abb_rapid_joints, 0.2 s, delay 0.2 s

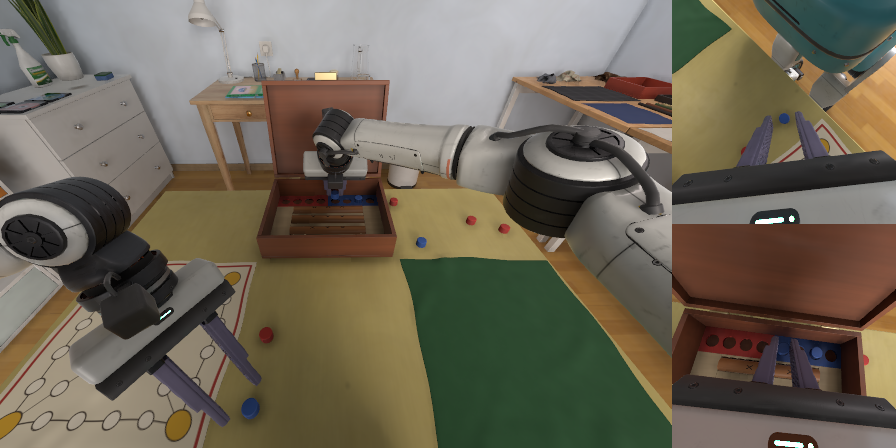R joints 95 -1 -104 51 -107 61 60, 713 2 51, 58 1 -82, 1 -100 0, 20. L joints 75 59 -70 137 109 -83 -48, 249 127 61, -24 -35 -91, -82 57 0, 40. Torso joints 216. Base. Head 0 42. Camera 154 0 432, 74 0 -67, 0 -100 0
T_ROB_R: MoveAbsJ [94.8,-1.0,-104.5,50.9,-107.0,60.8,59.8], vmax, fine, tool0;
T_ROB_R: g_MoveTo 20.2;
T_ROB_L: MoveAbsJ [75.0,59.5,-69.9,136.8,108.6,-83.5,-47.9], vmax, fine, tool0;
T_ROB_L: g_MoveTo 39.7;
Set_torso [215.6];
Set_base [0.0,0.0,0.0];
Set_head [0.0,41.9];

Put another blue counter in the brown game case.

T_ROB_R: MoveAbsJ [93.6,-1.9,-104.7,48.6,-107.2,59.9,59.0], vmax, fine, tool0;
T_ROB_R: g_MoveTo 0.2;
Set_base [-0.2,0.0,0.0];
